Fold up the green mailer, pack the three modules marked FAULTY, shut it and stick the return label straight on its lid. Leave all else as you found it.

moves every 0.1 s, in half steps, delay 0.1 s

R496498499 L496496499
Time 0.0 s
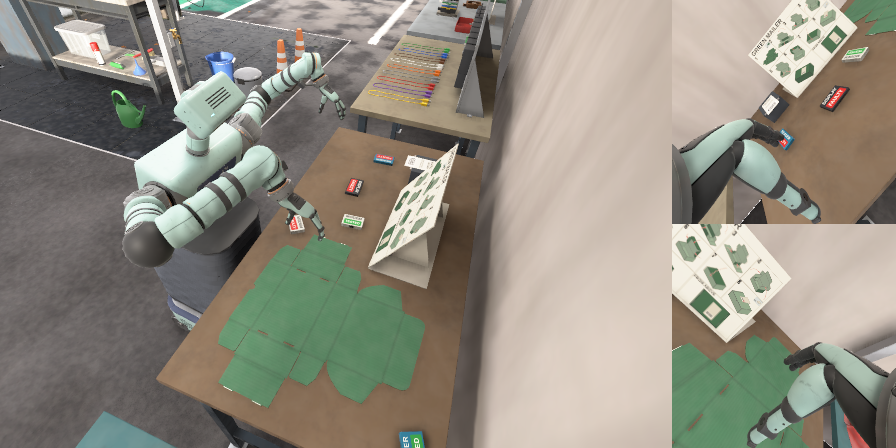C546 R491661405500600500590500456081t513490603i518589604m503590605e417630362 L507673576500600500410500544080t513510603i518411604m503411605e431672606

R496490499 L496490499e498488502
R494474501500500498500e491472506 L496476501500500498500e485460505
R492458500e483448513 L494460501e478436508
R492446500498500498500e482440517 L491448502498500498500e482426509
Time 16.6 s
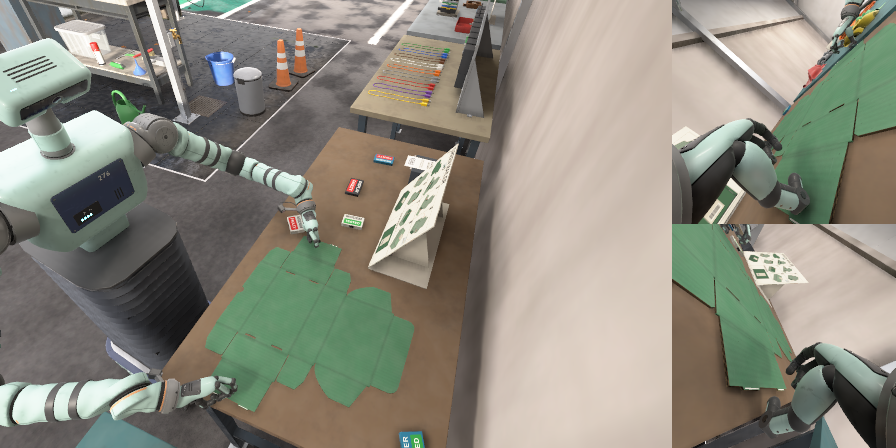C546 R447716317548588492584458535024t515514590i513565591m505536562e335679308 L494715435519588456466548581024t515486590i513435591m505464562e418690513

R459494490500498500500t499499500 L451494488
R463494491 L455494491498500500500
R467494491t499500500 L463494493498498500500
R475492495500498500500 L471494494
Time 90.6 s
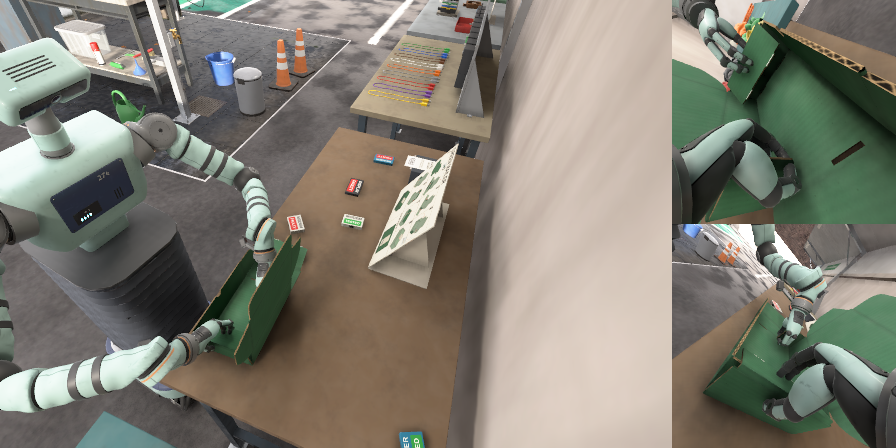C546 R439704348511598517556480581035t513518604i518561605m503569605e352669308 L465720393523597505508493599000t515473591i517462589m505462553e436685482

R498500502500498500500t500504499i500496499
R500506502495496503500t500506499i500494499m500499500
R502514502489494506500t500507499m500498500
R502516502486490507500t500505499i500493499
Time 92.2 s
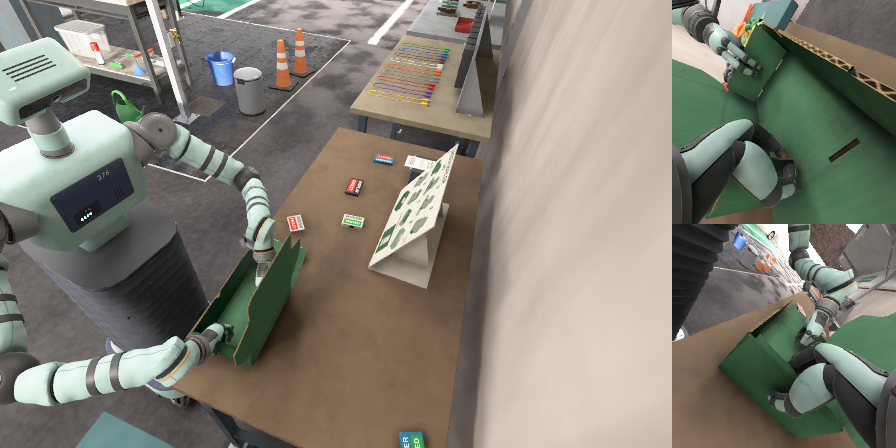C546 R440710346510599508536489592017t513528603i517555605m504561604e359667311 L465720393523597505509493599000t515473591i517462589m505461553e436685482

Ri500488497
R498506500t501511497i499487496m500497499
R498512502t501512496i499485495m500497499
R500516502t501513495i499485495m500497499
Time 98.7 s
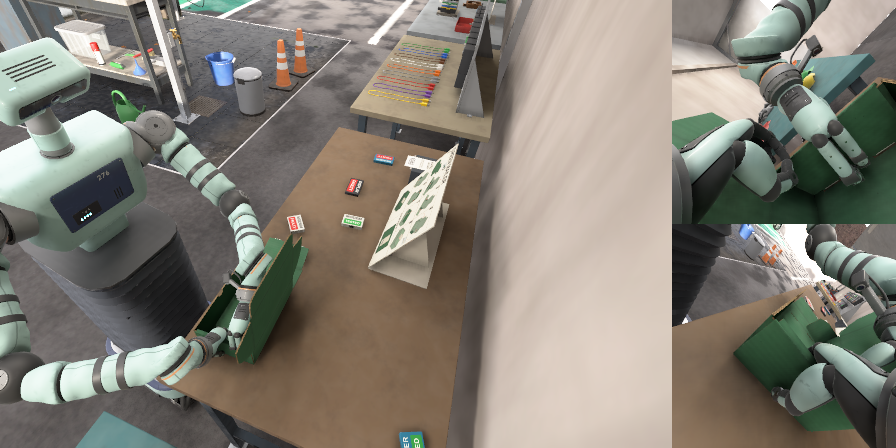C546 R441716347510599500537496593008t512533602i517551605m504557604e359670313 L455702344500595468515531594000t515467590i517458590m506463559e434680445

R498506500t501499501i500497499 L499524504
R498508500500500502500t500499500m500502500 L499528504
R498508500t500499500i500498499 L500530502
R500508498t500501500i500496499m500499500
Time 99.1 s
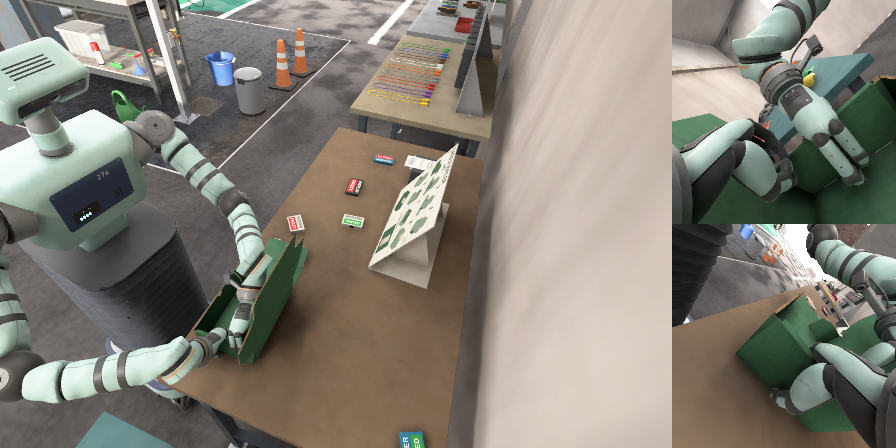C546 R440717347510600500537496593011t513531603i517551605m504559605e359671313 L455703344500595468515532593000t515466590i517457589m506463558e434680446

R500512498498500502500t501500500m500499500 L500528502
R498514498
R499516496
hold
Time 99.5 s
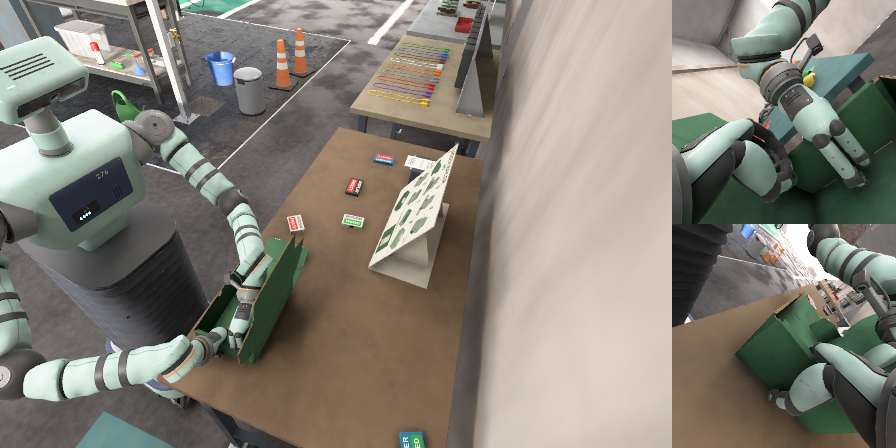C546 R441717347509600499536497593011t513530603i517549604m504559605e360671314 L455703344500595467515532593000t515466589i517456588m506463558e434680445

hold
L498530500
Rt500500501 L498532500
L498534498
L498536498
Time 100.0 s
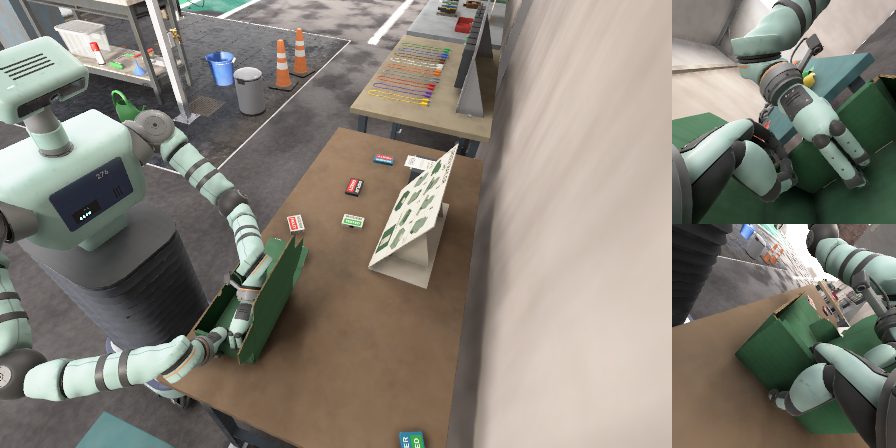C546 R441717347509600500536497593011t513530603i517549604m504559605e360671314 L455704344500595467515532593000t515466589i517456588m506463558e434680445

hold
hold
Rt501505499i501496500m500499500 L497506504i500504502
Rt502515494i500490497m500495499 L495482515t500504502i499497505m500500501
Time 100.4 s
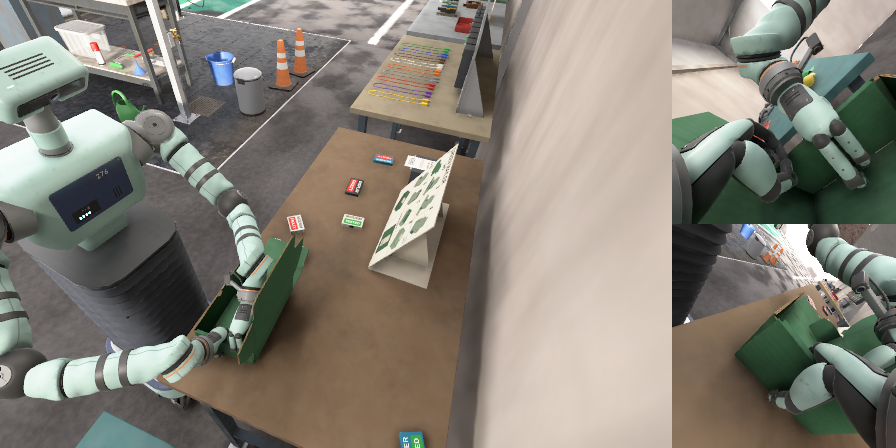C546 R441718347509600500537497593012t513529604i517549604m504559605e360671314 L455704344500595467515532593000t515466589i517457587m506463558e433680445

R497516493t503526487i499482492m500491497 L494470548500500500500t499512502i498486504m500500503e509516547
Rt504530483i499479490m500490497 L492464582496502499500t499518501i498481502m500500504
Ri498478489m500493497 L490472602t499516500i497481500m500500504
Rt503529484 L489482608498504502500t499511500i498489499
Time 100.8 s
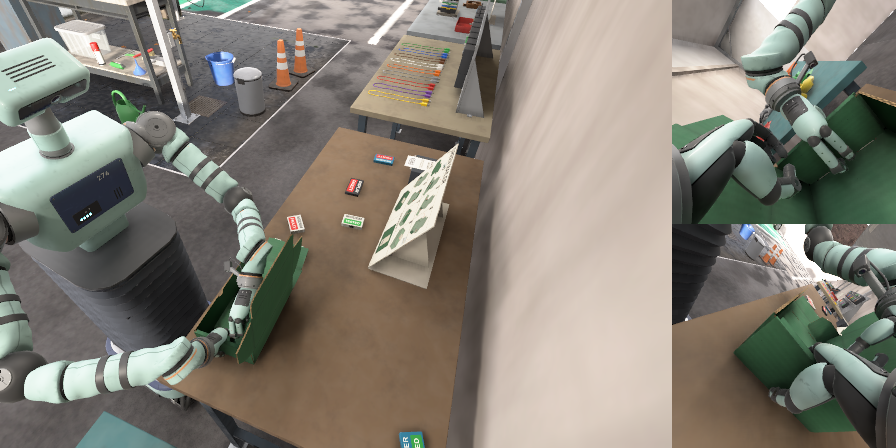C546 R441717347509600500537496593004t514533603i519548604m503551602e360671313 L454699354501595467516532593009t514477592i515446592m506463560e436683455

Ri498478490 L489486606498504502500t500505499
L489488604496504501500t500502499
L487490606e482512598
L483494605498504502500
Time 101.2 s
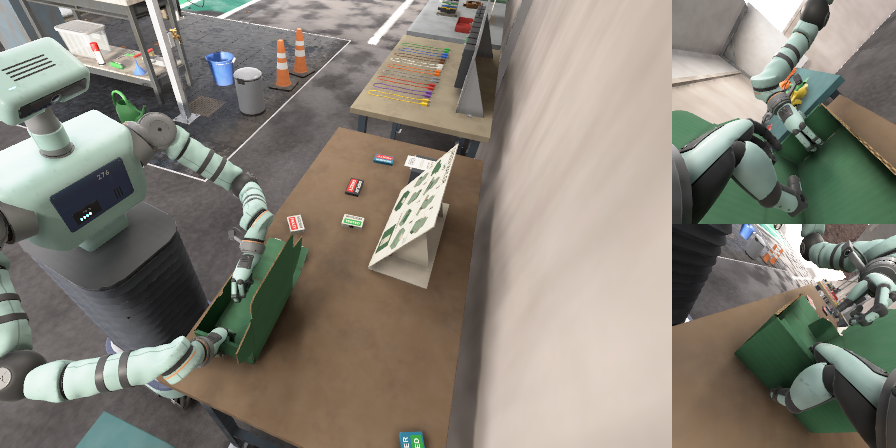C546 R441717347509600500537497593004t513533603i518548604m503550602e359671313 L452695377500593464517535592025t514487591i513435591m506463563e435687478

L477498604497504504500
L473502603497504504500
L471502602498504502500
L470506600498502502500e445496593
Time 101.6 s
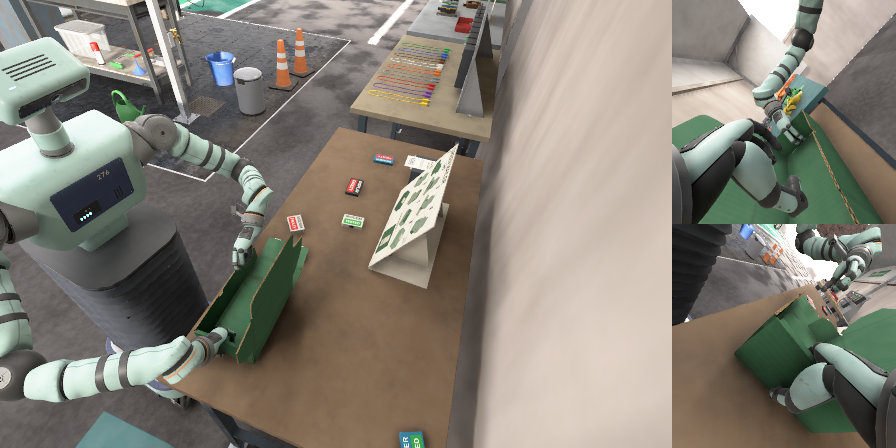C546 R441717347509600500537497593004t513533603i518548605m503550602e360671313 L447695401499592462519538591025t514487590i513435591m506463563e428688500

L471520596498502502500e430502584
L474536591498504502500
L480562571498504502500
L488580549498504502500
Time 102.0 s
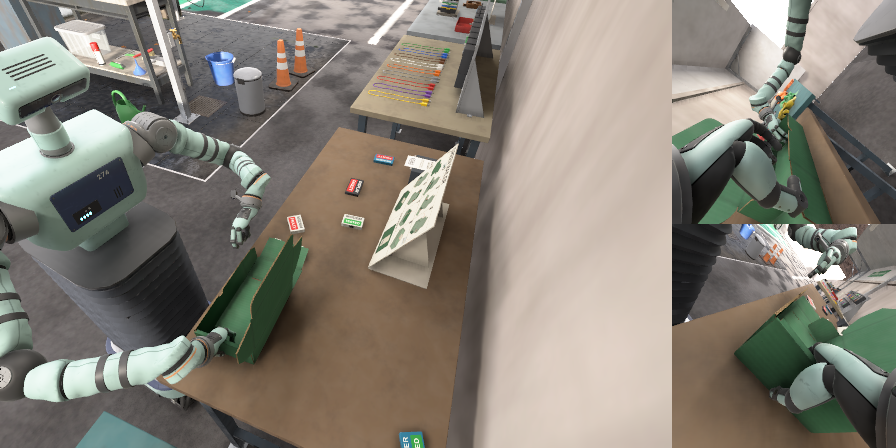C546 R441717347509600500537497593004t513532603i518548605m503550602e360671313 L441699422498591460520540589025t514487590i513435591m506463563e414688519

L514570523498502502500
L538550502498502500500
L554524486
L559502479e542504462
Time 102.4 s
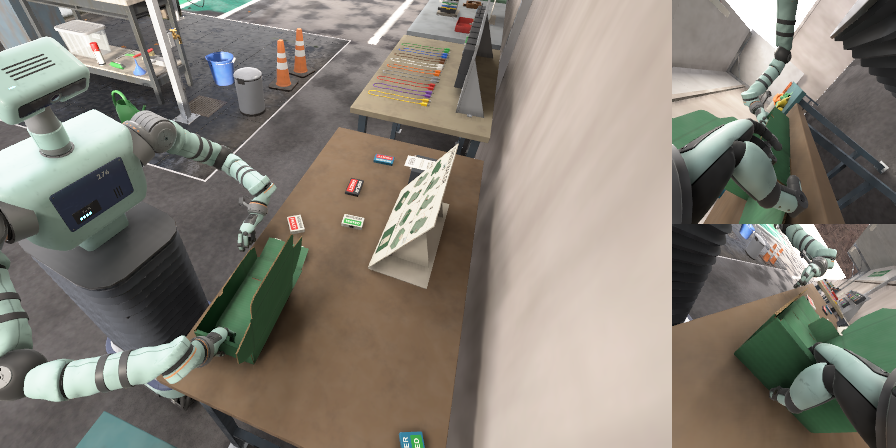C546 R441717347509600500537497593004t513532603i518548605m503550602e360671314 L444714428496590457522543588025t514487590i513435591m506463563e406692520

L555492468
L547492456
L533494447
L518494440
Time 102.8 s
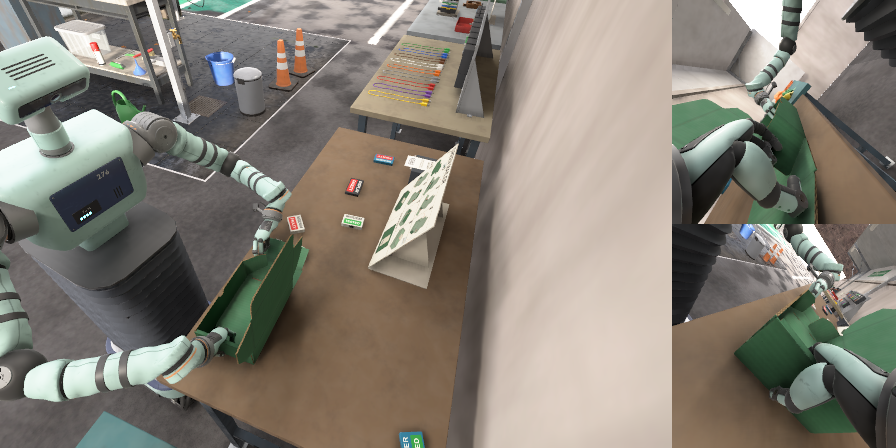C546 R441717347509600500537497593004t513532603i518547605m503550602e360671314 L456714422496590457523542588025t514487590i513435591m506463563e415693511

L504494438
L492496439
L476498444
L463500450i500499500
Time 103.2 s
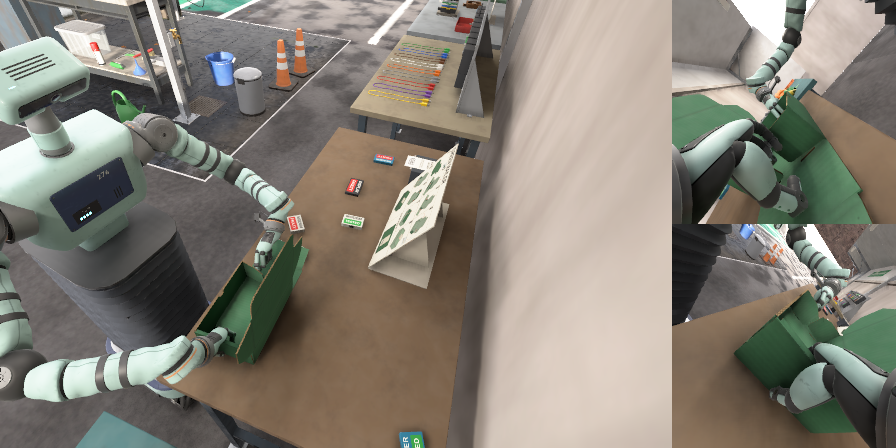C546 R441717347509600500537497593004t513532603i518547605m503550602e360671314 L458714409496590457523542588025t514487590i513435591m506463563e421694502

L455500462
L454500476
L487500502
L526498524i500499501
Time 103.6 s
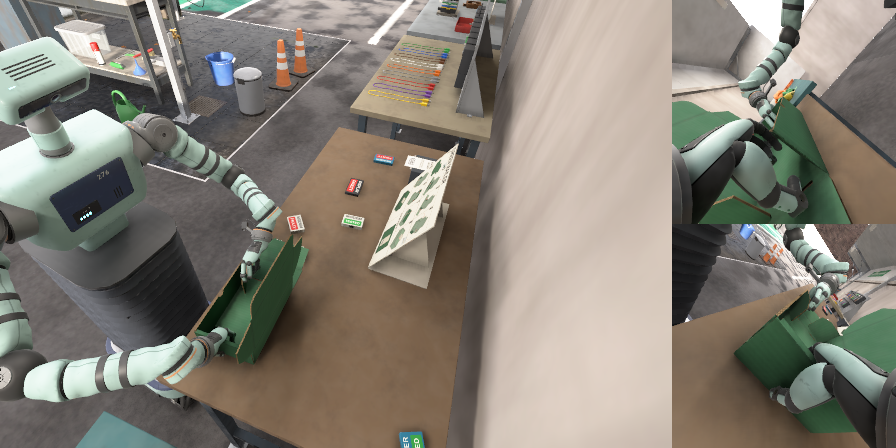C546 R441717347509600500537497593004t513532603i518547605m503550602e360671314 L449714401497590458522542588025t514487590i513435591m506463563e419697499

L544496533e511490508
L547494538502498500500
L551490553509490498500
L555484572516484493500i500501499
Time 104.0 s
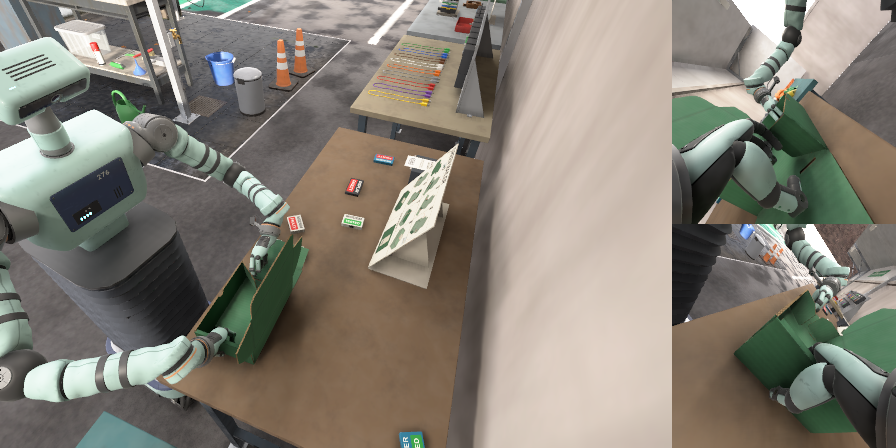C546 R441717347509600500537497593004t513532603i518547605m503550602e360671313 L457714408497591458522542588026t514487590i513434592m506463563e421695501

L555480580520480492500
L557482581520480494500
L558488579520480494500
L553494572520480492500e502472531
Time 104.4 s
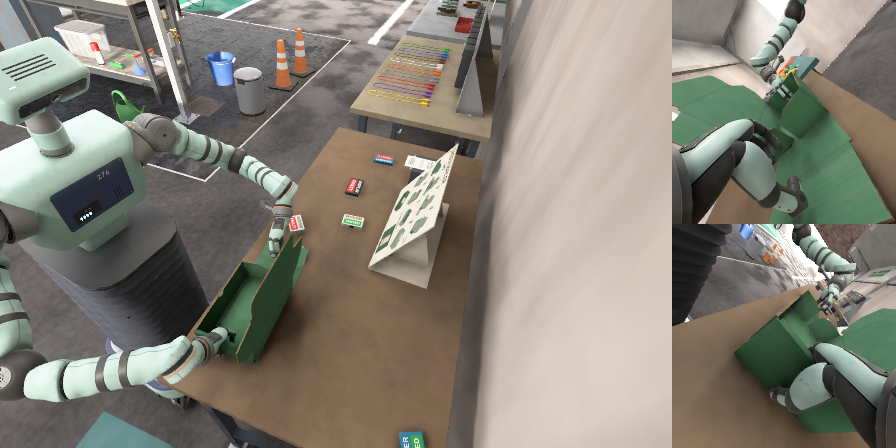C546 R441717347509600500537497593004t513532603i518547605m503550602e360671313 L469710425506595470511529595025t514487590i513435591m506463563e423686512

L534518546518484493500
L513542519513488496500
L504532503509492498500
hold
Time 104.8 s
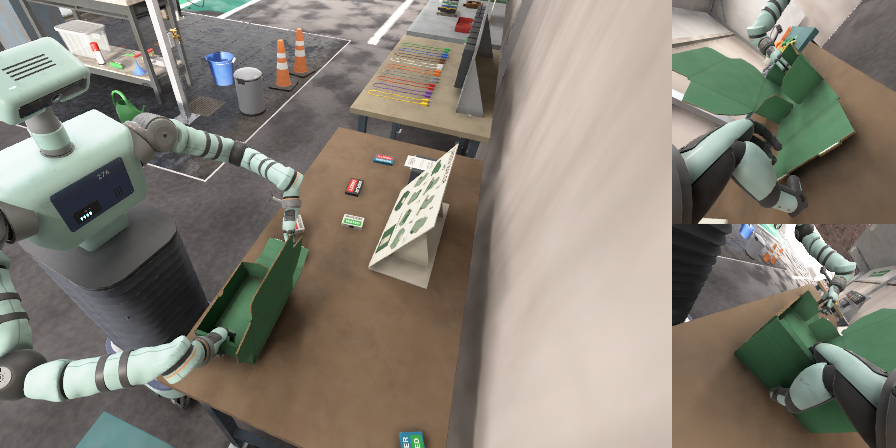C546 R441717347509600500537497593004t513532603i518547605m503550602e360671313 L478715437513598483500517599025t514487590i513435591m506463563e422683516

L498498498
hold
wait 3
L497496495
hold
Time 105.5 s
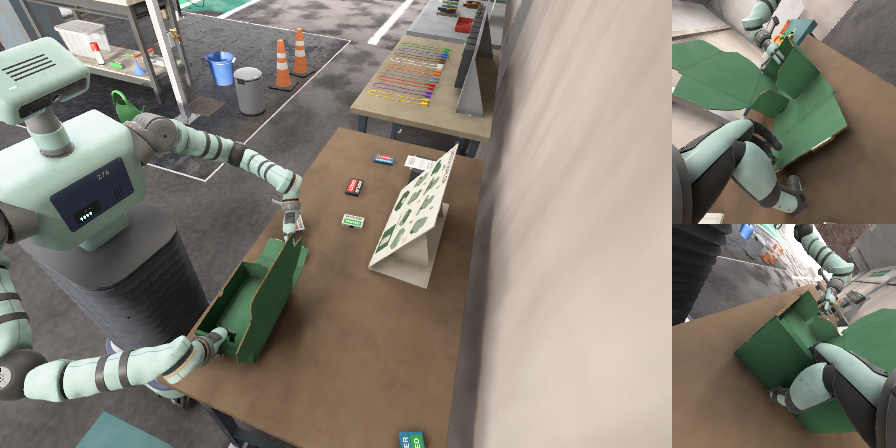C546 R441717347509600500537497593004t513532603i518547605m503550602e360671313 L478716437514598485498515599025t514487590i513435591m506463563e422684516

hold
hold
R496520497 L494512491488500500500t500496500i500505500
R496522497 L489524482478500500500
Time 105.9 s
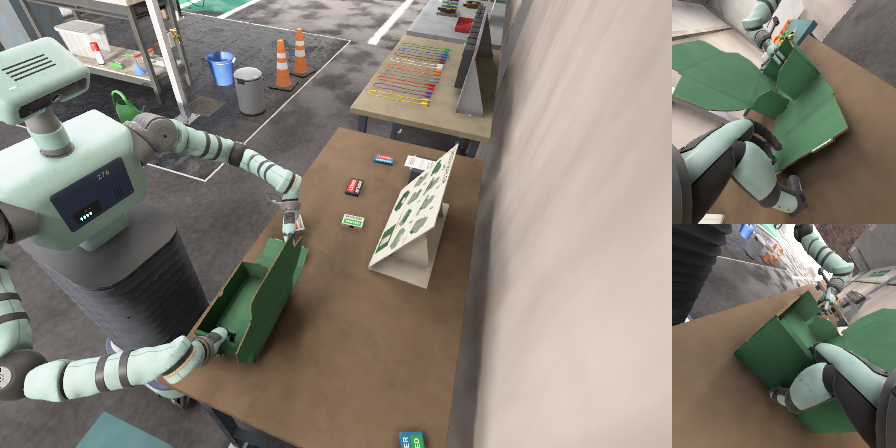C546 R441717347509600500537497593004t513532603i518547605m503550602e360671313 L477716436514598484498517599025t514487590i513435591m506463563e422684516

L489518473484500499500t500496500
L488502469496500499500i500505500
R497524495 L490484480506500499500t500498500
L491468492510500500500t500498500i500505500
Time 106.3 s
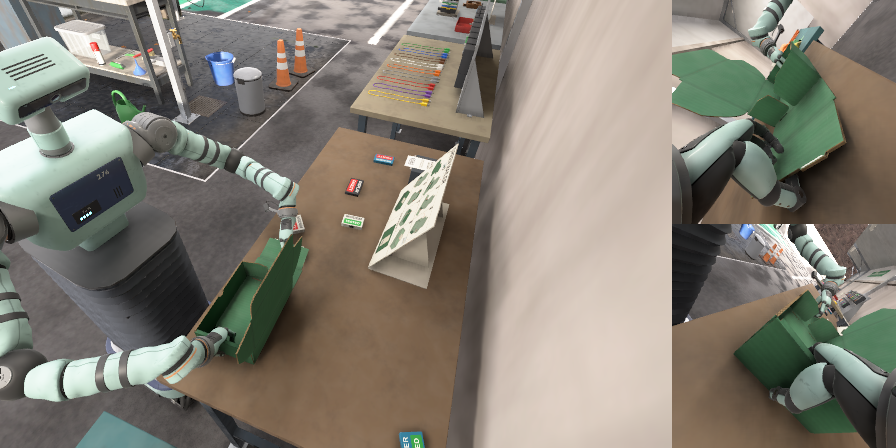C546 R441717347509600500537497593004t513532603i518547604m503550602e360671314 L475719431514596475499525597018t513483590i514441591m506463563e418689513

L493466495508500500500t501497500i501505500
L495472493506502501500t501496500i501505500
L496476491t500501500i500505500
L494478489502502500500i500505501
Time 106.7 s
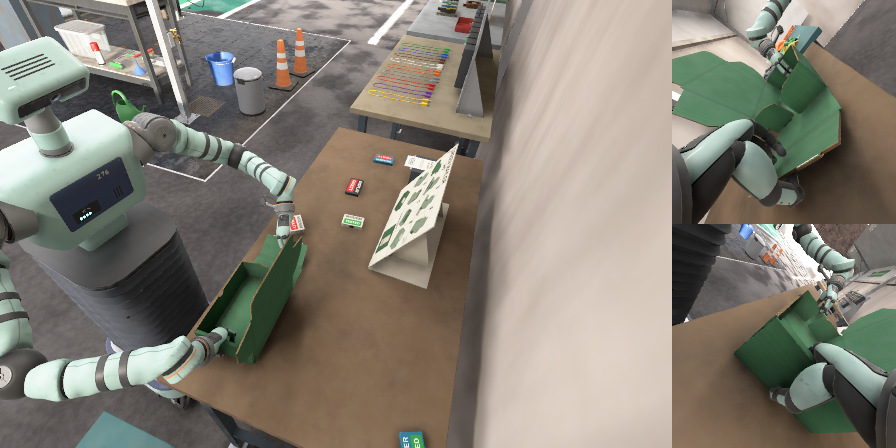C546 R441717347509600500537497593004t513532603i518547604m503550602e360671314 L474713430514597481499520598012t514480591i515447591m506463563e422685515

L496482487i501505501
L496484487i500505500
L496484487502502500500i500506500
L496486487i500506499
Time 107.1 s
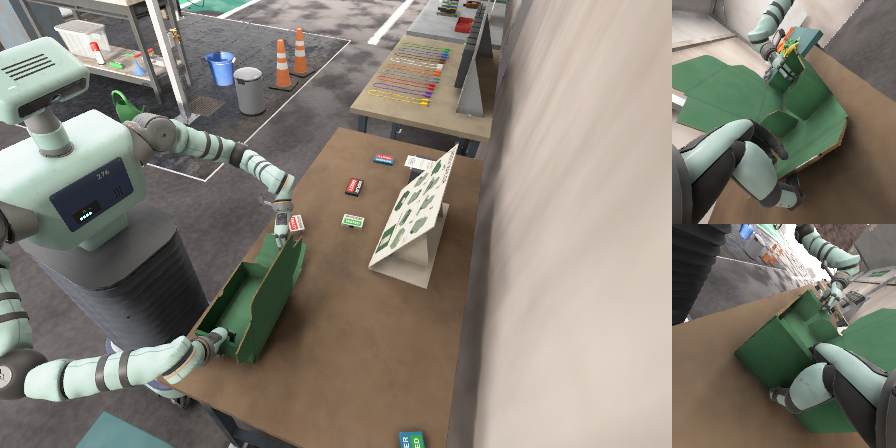C546 R441717347509600500537497593004t513532603i518547604m503550602e360671314 L473709428514597481500519598011t513482591i515453592m506463563e424683514

L495488487t501497499i501502498m500500499
L495488487t501490497i501506495m500500498
L496490487t502483494i503511491m500500497
L498492489502500500500t502481492i503513490m500500497
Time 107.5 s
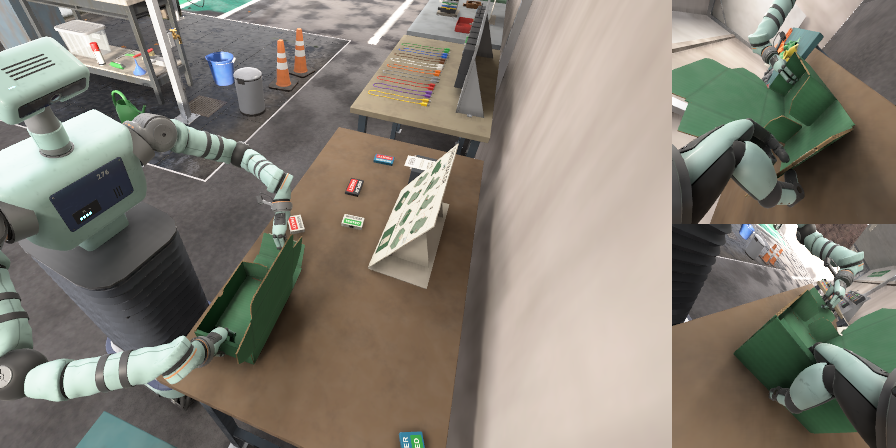C546 R441717347509600500537497593004t513532603i518547604m503550602e360671314 L472707426514597482501518598003t514477590i517459589m506463561e426682513

Li502510493m500500497
L499496494502502498500t502484493i502512493m500500497
L496484489507506497500i503513492e515492489
L494470480513510498500t503484492m500500497e530480482
